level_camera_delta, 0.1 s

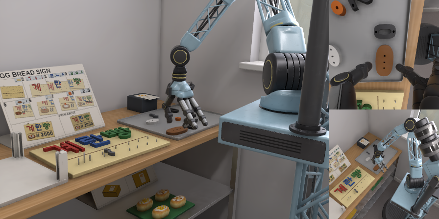R 68 435 1493, 0 100 0, 71 0 -70, 64, tips 0 -45 176, 30 125 157, 0 43 178, -30 122 159. Camera 490, 1 25 97, 100 -3 0

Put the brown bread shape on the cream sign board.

R500513499500500500501t500500500i500499500m500500500r500503497
